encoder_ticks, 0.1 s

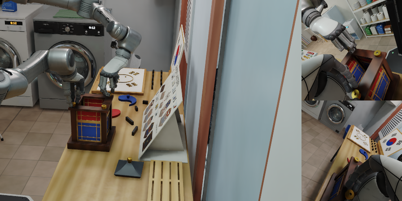R joints 50 51 -72 131 56 -52 6, 457 -47 198, 2 -2 -100, 12 99 -1, 24, tips 15 31 134, 26 71 135, 7 72 135, -11 45 66. L joints 65 42 -68 93 109 -69 -66, 579 74 202, 0 2 -100, 52 85 2, 20, tips 16 -33 133, 26 -69 135, 6 -68 135, -11 -47 60. Torso joints 851. Base. Camera 848 -1397 842, -6 91 -41, 100 9 4
2616,2630,1225,3538,2688,1453,2119,24,15,31,134,26,71,135,7,72,135,-11,45,66,2789,2524,1269,3109,3283,1262,1295,20,16,-33,133,26,-69,135,6,-68,135,-11,-47,60,851,0,0,2048

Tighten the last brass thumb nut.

2734,2619,1192,3451,3040,1460,1695,24,15,30,134,25,71,135,7,71,135,-11,43,71,2755,2601,1240,3245,3125,1459,1644,22,16,-32,134,26,-70,135,6,-70,135,-11,-46,65,850,0,0,2048
